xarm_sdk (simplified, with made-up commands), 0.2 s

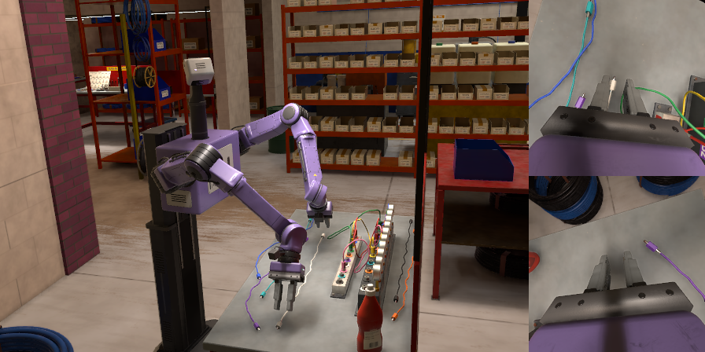R 564 -442 67, 9 -58 -81, -100 -8 -5, 27. L 464 199 63, -7 58 -81, 98 20 5, 27. Base. Camera 1113 -1666 859, -42 86 -29, 91 42 -5
right.set_servo_cartesian([563.7, -441.6, 67.4, -176.2, -35.6, -87.5])
right.set_gripper_position(246)
left.set_servo_cartesian([463.8, 199.4, 63.3, 176.2, -35.8, 103.6])
left.set_gripper_position(246)
base.move(0.0, 0.0, 0.0)

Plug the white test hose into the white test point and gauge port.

right.set_servo_cartesian([549.7, -443.4, 55.7, -180.0, -39.6, -82.2])
left.set_servo_cartesian([460.2, 200.4, 54.6, 179.7, -39.9, 98.5])
base.move(0.1, 0.0, 0.0)
